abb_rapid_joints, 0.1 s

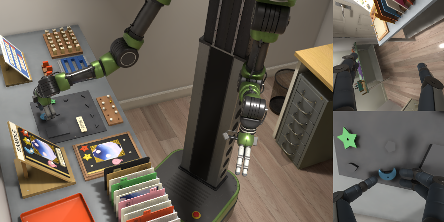R joints 29 23 57 -44 -71 -95, 512 -549 22, -1 -5 -100, 21 98 -5, 42, tips 0 -30 129, 12 29 131, -12 29 131. L joints 26 -19 138 0 -110 -1, 404 373 240, 69 32 -65, -59 -28 -76, 126, tips 0 75 145, 12 -74 147, -12 -74 147. Torso joints 740. Base. Camera 1414 688 1434, -62 -40 -68, -60 80 8
T_ROB_R: MoveAbsJ [28.9,22.9,56.9,-43.6,-70.9,-95.3], vmax, fine, tool0;
T_ROB_R: g_MoveTo 42.1;
T_ROB_R: Set_thumb [0.0,-30.3,129.4];
T_ROB_R: Set_index [11.5,29.1,131.0];
T_ROB_R: Set_middle [-11.5,28.7,130.6];
T_ROB_L: MoveAbsJ [25.8,-18.5,138.2,0.4,-110.1,-0.8], vmax, fine, tool0;
T_ROB_L: g_MoveTo 126.1;
T_ROB_L: Set_thumb [0.0,75.2,145.4];
T_ROB_L: Set_index [11.5,-74.1,146.5];
T_ROB_L: Set_middle [-11.5,-74.1,146.5];
Set_torso [740.4];
Set_base [0.0,0.0,0.0];

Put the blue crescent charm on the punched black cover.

T_ROB_R: MoveAbsJ [28.9,24.0,52.4,-44.5,-68.4,-92.8], vmax, fine, tool0;
T_ROB_R: g_MoveTo 42.3;
T_ROB_R: Set_thumb [0.0,-30.3,129.3];
T_ROB_R: Set_index [11.5,29.2,130.9];
T_ROB_R: Set_middle [-11.5,29.4,130.5];
Set_base [0.0,0.1,0.0];
